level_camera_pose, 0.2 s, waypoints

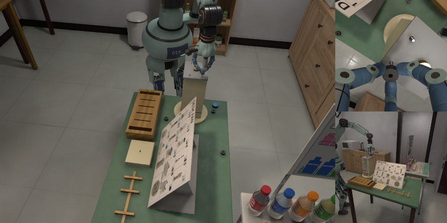R 176 702 956, -1 100 -1, 2 1 100, 19, tips 0 -17 146, 15 8 146, -15 8 146. Base. Camera 1041, 2 72 70, 100 -3 0
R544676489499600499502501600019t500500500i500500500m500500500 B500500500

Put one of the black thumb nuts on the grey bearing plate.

R544677489497600498502502600004t500506497i496498498m508493495
